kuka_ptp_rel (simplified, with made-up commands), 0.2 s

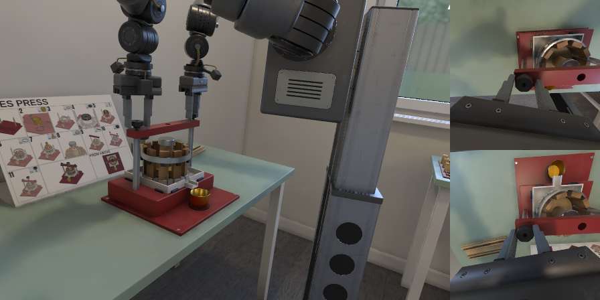R joints 118 7 -119 127 -54 8 -147, 384 -85 1009, 0 0 -100, 12 99 0, 33. L joints 107 20 -108 117 -72 9 153, 452 139 1008, 0 0 -100, -54 -84 0, 42. Torso joints 775. Base. Camera 47 845 1174, 22 -94 -27, -96 -25 9

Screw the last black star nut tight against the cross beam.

R: PTP_REL {A1 -0.01, A2 -0.06, A3 0.01, A4 -0.08, A5 -0.01, A6 0.05, A7 -0.03}
R: GRIP(0.0)
L: GRIP(2.1)
